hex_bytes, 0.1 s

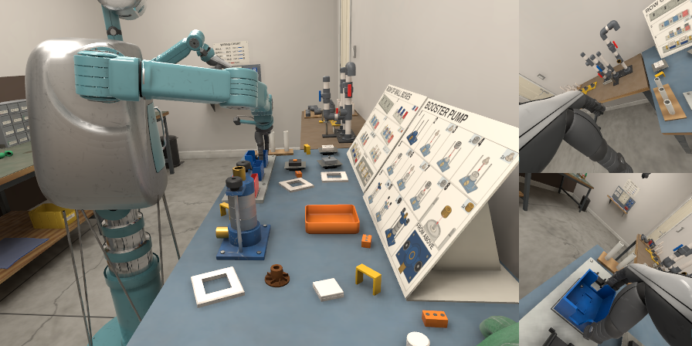R -11 331 1210, -4 100 0, 13 0 99, 70, tips 15 4 124, 21 88 125, 4 88 125. L -153 100 1509, 0 100 0, -88 0 -47, 96, tips 15 12 123, 21 -106 124, 4 -106 125. Base. Camera 382, -2 31 95, 100 7 0

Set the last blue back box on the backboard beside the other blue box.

8018007FA8008008004A67EE6D880D8018BE80380685D80F800800800800800800000800800800800800800800800800800800800
